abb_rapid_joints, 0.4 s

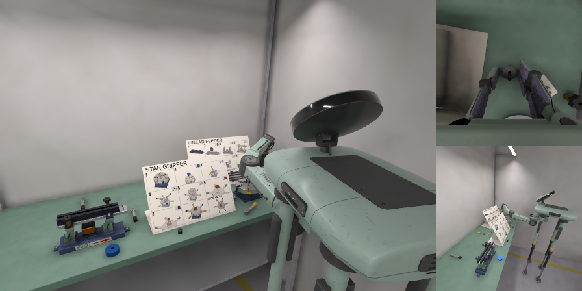R joints -22 101 89 64 -80 -84 119, 942 -89 899, 36 12 -93, 31 -95 0, 39. Torso joints 604. Base. Camera -461 476 1580, 92 -19 -33, -20 -98 3
MoveAbsJ [-21.9,100.5,89.2,64.0,-79.9,-84.5,119.2], vmax, fine, tool0;
g_MoveTo 39.4;
Set_torso [603.7];
Set_base [0.0,0.0,0.0];

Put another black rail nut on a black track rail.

MoveAbsJ [-21.7,100.6,89.3,63.9,-80.0,-84.6,118.7], vmax, fine, tool0;
g_MoveTo 0.3;
